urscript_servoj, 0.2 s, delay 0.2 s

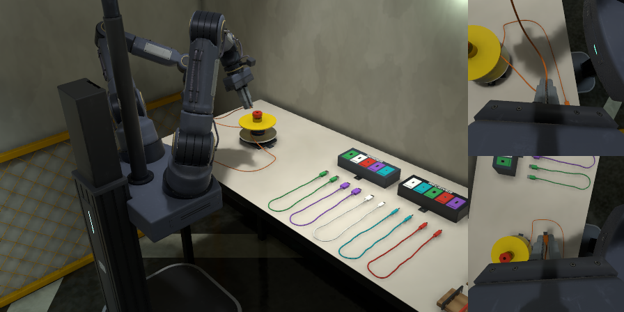R joints -52 34 -15 96 -28 76 125, 404 -45 1034, 10 -37 -93, -96 -27 1, 10. L joints 64 41 69 119 -30 54 -78, 353 164 929, -10 -55 -83, -98 18 0, 3. Torso joints 513. Base. Camera -628 -1297 1777, 52 69 -51, 77 -63 -5
servoj([-0.9080, 0.5958, -0.2578, 1.6712, -0.4926, 1.3224, 2.1735]) # right
rq_move(232) # right
servoj([1.1131, 0.7190, 1.2069, 2.0807, -0.5307, 0.9439, -1.3541]) # left
rq_move(249) # left
set_torso([0.513])
set_base([0.000, 0.000, 0.0000])

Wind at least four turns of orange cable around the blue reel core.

servoj([-0.8827, 0.8171, -0.2802, 1.3455, -0.3769, 1.4707, 2.2982]) # right
rq_move(255) # right
servoj([1.0051, 0.8487, 1.1144, 1.7037, -0.5570, 1.1697, -1.4887]) # left
rq_move(254) # left
